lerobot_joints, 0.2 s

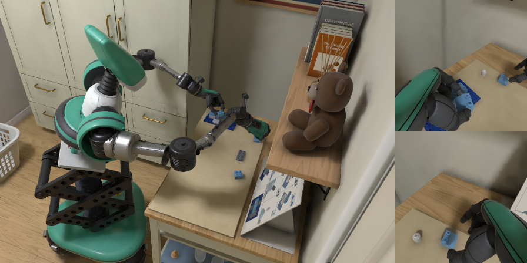R joints 113 31 -93 75 61 -56 89, 769 -90 70, 20 42 -89, 90 -43 0, 36, tips 15 11 124, 15 82 125, 7 43 74, -10 40 66, -22 39 59. L joints 98 51 -77 120 41 -66 117, 618 63 93, 30 -60 -74, -88 -47 2, 13, tips 15 -28 124, 16 -68 125, 6 -44 65, -10 -41 58, -21 -40 52. Torso joints 94. Base. Camera 219 -1163 1057, 18 74 -65, 98 -20 5
{"right_j1.pos": 112.9, "right_j2.pos": 30.6, "right_j3.pos": -92.9, "right_j4.pos": 74.7, "right_j5.pos": 61.0, "right_j6.pos": -55.6, "right_j7.pos": 89.4, "right_grip.pos": 38, "right_thumb_x.pos": 15.4, "right_thumb_y.pos": 11.3, "right_thumb_z.pos": 124.0, "right_index_x.pos": 14.7, "right_index_y.pos": 81.9, "right_index_z.pos": 125.4, "right_middle_x.pos": 6.6, "right_middle_y.pos": 43.4, "right_middle_z.pos": 73.8, "right_ring_x.pos": -9.8, "right_ring_y.pos": 39.9, "right_ring_z.pos": 65.9, "right_little_x.pos": -21.5, "right_little_y.pos": 38.9, "right_little_z.pos": 59.5, "left_j1.pos": 98.0, "left_j2.pos": 51.1, "left_j3.pos": -76.6, "left_j4.pos": 119.7, "left_j5.pos": 41.4, "left_j6.pos": -66.4, "left_j7.pos": 117.1, "left_grip.pos": 13, "left_thumb_x.pos": 14.9, "left_thumb_y.pos": -28.2, "left_thumb_z.pos": 123.6, "left_index_x.pos": 16.1, "left_index_y.pos": -67.7, "left_index_z.pos": 124.6, "left_middle_x.pos": 6.4, "left_middle_y.pos": -43.8, "left_middle_z.pos": 64.7, "left_ring_x.pos": -9.6, "left_ring_y.pos": -40.5, "left_ring_z.pos": 57.8, "left_little_x.pos": -21.3, "left_little_y.pos": -40.5, "left_little_z.pos": 52.4, "t1.pos": 94.2, "forward.pos": 0.0, "left.pos": 0.0, "turn_left.pos": 0.0}

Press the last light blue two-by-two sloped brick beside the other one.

{"right_j1.pos": 113.1, "right_j2.pos": 30.6, "right_j3.pos": -92.8, "right_j4.pos": 74.8, "right_j5.pos": 61.0, "right_j6.pos": -55.7, "right_j7.pos": 89.5, "right_grip.pos": 38, "right_thumb_x.pos": 15.8, "right_thumb_y.pos": 12.1, "right_thumb_z.pos": 124.0, "right_index_x.pos": 15.2, "right_index_y.pos": 82.2, "right_index_z.pos": 125.3, "right_middle_x.pos": 6.6, "right_middle_y.pos": 43.4, "right_middle_z.pos": 73.9, "right_ring_x.pos": -9.8, "right_ring_y.pos": 39.9, "right_ring_z.pos": 66.0, "right_little_x.pos": -21.4, "right_little_y.pos": 38.9, "right_little_z.pos": 59.2, "left_j1.pos": 99.1, "left_j2.pos": 51.7, "left_j3.pos": -77.4, "left_j4.pos": 124.0, "left_j5.pos": 35.8, "left_j6.pos": -82.0, "left_j7.pos": 131.7, "left_grip.pos": 0, "left_thumb_x.pos": 20.1, "left_thumb_y.pos": -66.3, "left_thumb_z.pos": 105.4, "left_index_x.pos": 21.8, "left_index_y.pos": -29.5, "left_index_z.pos": 105.6, "left_middle_x.pos": 6.4, "left_middle_y.pos": -43.8, "left_middle_z.pos": 63.7, "left_ring_x.pos": -9.7, "left_ring_y.pos": -41.0, "left_ring_z.pos": 57.3, "left_little_x.pos": -21.0, "left_little_y.pos": -40.7, "left_little_z.pos": 51.9, "t1.pos": 93.4, "forward.pos": 0.0, "left.pos": 0.0, "turn_left.pos": 0.0}
